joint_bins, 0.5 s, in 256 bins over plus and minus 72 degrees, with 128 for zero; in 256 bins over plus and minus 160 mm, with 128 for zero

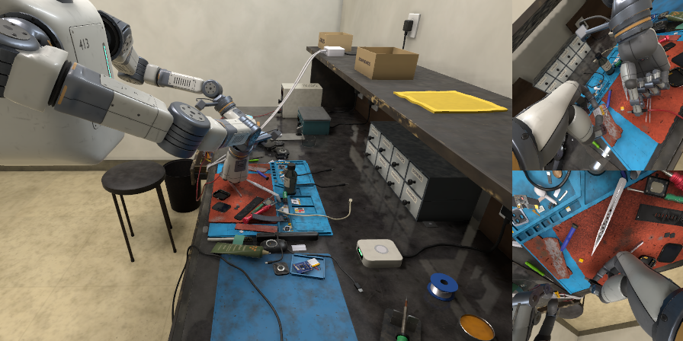R joints 56 -18 -92 43 -91 59 -61, 327 264 45, -42 81 -40, 14 -38 -92, 0, tips 16 38 124, 17 58 125, 6 45 63, -10 43 56, -22 42 51. L joints -28 61 10 107 80 -39 -28, 376 321 83, 10 -7 -99, -88 46 -12, 7, tips 18 -31 107, 18 -61 108, 6 -44 64, -10 -42 57, -22 -42 52. Torso joints 602. Camera 389 -630 506, 2 89 -46, 100 -2 1

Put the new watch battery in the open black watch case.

129 129 128 131 128 128 129 13 127 119 130 127 136 130 128 128 128 128 128 128 128 128 128 128 128 128 128 128 128 128 0 128 128 128 128 128 128 128 128 128 128 128 128 128 128 128 128
